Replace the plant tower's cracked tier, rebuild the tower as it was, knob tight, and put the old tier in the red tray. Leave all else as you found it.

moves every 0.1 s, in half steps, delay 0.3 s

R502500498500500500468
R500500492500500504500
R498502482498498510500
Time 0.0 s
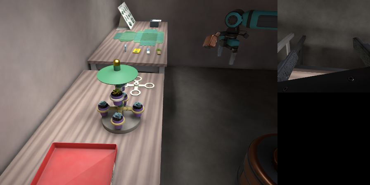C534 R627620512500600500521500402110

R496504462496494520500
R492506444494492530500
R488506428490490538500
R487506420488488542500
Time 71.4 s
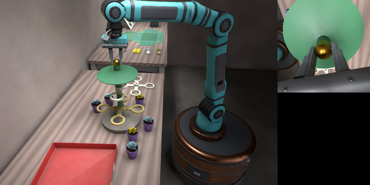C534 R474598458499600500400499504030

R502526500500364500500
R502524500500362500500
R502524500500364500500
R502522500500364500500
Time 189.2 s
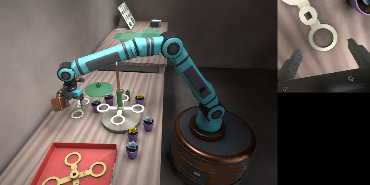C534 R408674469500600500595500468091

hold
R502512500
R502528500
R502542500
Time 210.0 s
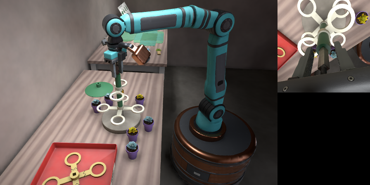C534 R474612458500600500556500583041

R421510599500508500500
R415520607500510500500
R417528609502510502500
R419534609502512502500
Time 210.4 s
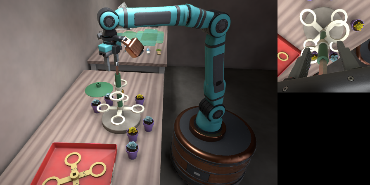C534 R466608468500600499558500581051

R423540610502512502500
R429546612500516500500
R439558612500518500500
R449566612502522500500
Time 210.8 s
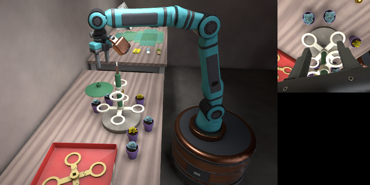C534 R451613487500600499563500577051

R457564614502522500500
R459560618502520502500
R459554622500516502500
R459556620502514502500
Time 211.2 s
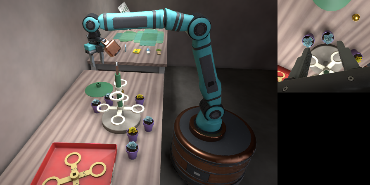C534 R440623506500600499572500570051

R463570608502512500500
R471592590502510500500
R480614566
R486626544500504500500
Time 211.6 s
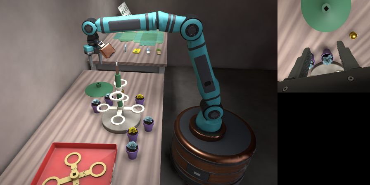C534 R433633527500600499578500562051

R492630526
R496624514
R500602508
R502574504
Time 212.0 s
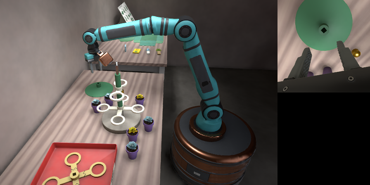C534 R429652539500600500581500559051

R502540500
hold
R502504498
hold
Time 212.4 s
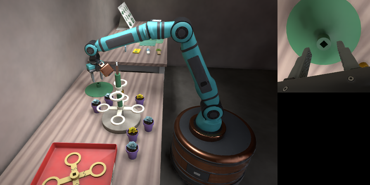C534 R428669541500600500581500559051

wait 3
R502500498
hold
hold
R502512496
R502524496
R502540498
R502544498
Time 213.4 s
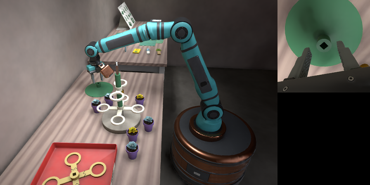C534 R428671540500600500581500559051

R502536500
R502524498
R502512500
hold
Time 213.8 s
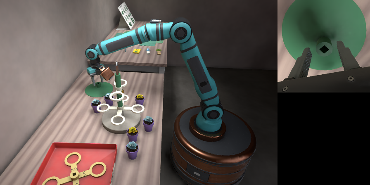C534 R428676540500600500581500559051

hold
R502500498500502502494
hold
R502498498500500502494
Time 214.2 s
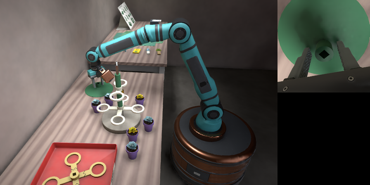C534 R428679540500600500581500559051

hold
R502500500502500500494
hold
R502500500500500500494
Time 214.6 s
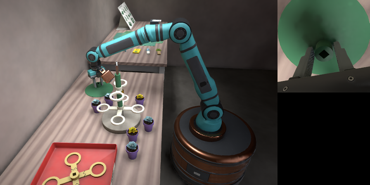C534 R429679540500600500581501558039

R502500498
R502500498500500500494
hold
hold
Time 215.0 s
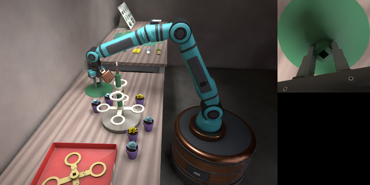C534 R429679540500600500581500558031

hold
R502482500
R502460498
R504424496
R506394490
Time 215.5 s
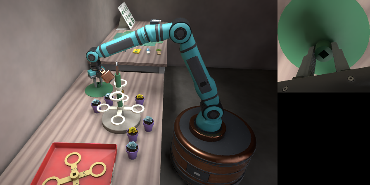C534 R429679540500600500581500558031

R510374482500498500500
R514366472
R520370460500496500500
R526374448500496500500
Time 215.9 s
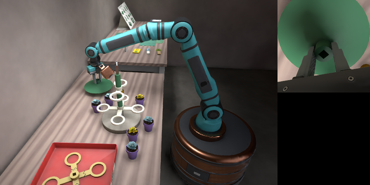C534 R429669539500600500581500558031

R534382436500494500500
R538390424500492500500
R545400414500492502500
R547404408500492502500
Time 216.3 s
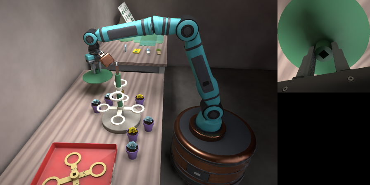C534 R432646533500600500580500560031

R549406408500490500500
R547406408500490500500
R545402412500488500500
R543400414498486500500
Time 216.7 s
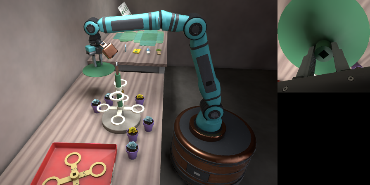C534 R438628520500600500577500564031

R541394418498484500500
R541392422500484500500
R545394418500484500500
R549402416500484500500
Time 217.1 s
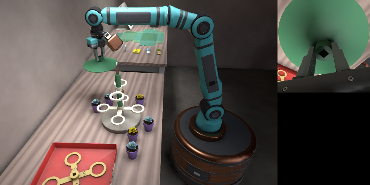C534 R446611504500600500573500569031

R555410412500486500500
R559416408500488500500
R565422404500490500500
R567430402498490500500
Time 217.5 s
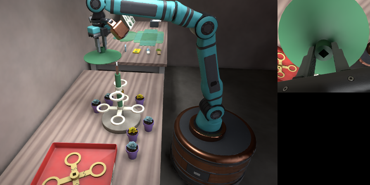C534 R453593490500600500566500576031

R569446402498490500500
R565472408498490500500
R554510424
R540544444500496500500
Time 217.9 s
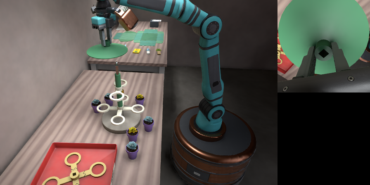C534 R463579473500600500560500580031

R524560468
R512558486
R506538496
hold
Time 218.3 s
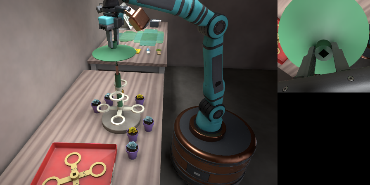C534 R473578459500600500557500582031

hold
hold
hold
hold
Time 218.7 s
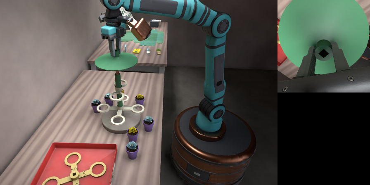C534 R474586457500600500556500583031

R502500504
hold
hold
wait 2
R502504502500502500500
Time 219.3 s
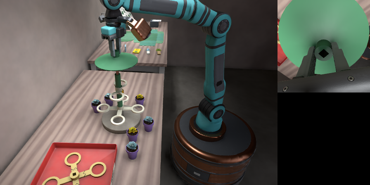C534 R474586458500600500556500583031

R500512502500504502500
R502524502
R502530502
R502528502500500500500
R502522502
hold
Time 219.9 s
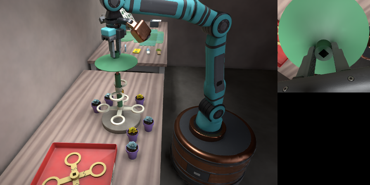C534 R474588458499600500558500582031

hold
R502500500
hold
hold
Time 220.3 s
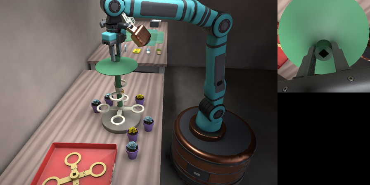C534 R474593458499600500558500582031

R502516502
R502534502
R502552502
R502556500
R502544500
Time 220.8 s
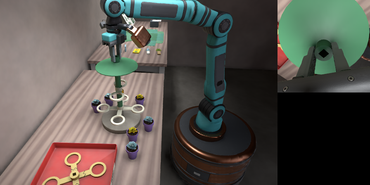C534 R474594458499600500558500582031

R502528500
R504512502
hold
hold
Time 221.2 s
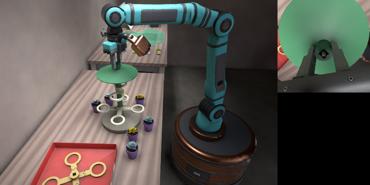C534 R474603458499600500558500582031

hold
R500502500500500500514
hold
R502502500
